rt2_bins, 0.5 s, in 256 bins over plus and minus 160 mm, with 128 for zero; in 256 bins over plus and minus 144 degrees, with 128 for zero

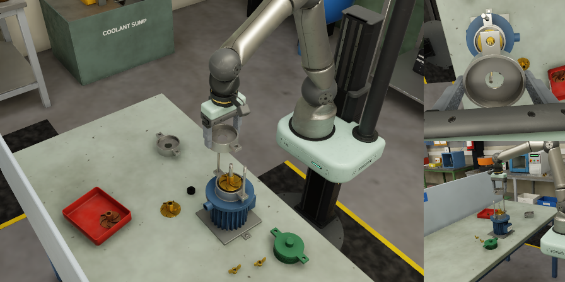R 502 34 324, 0 0 -100, 100 -6 0, 86. Base. Camera 1121 710 1117, -49 -57 -66, -76 65 1

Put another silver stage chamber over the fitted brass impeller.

0 123 150 105 128 128 128 80 128 128 128
